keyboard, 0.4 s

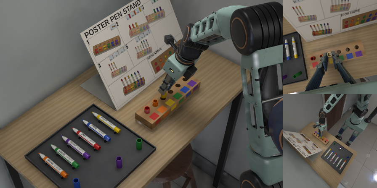R 85 964 969, -26 94 23, 66 0 75, 17. Camera 1067, 0 72 70, 100 0 0

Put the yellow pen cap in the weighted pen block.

> a1 f5 x17
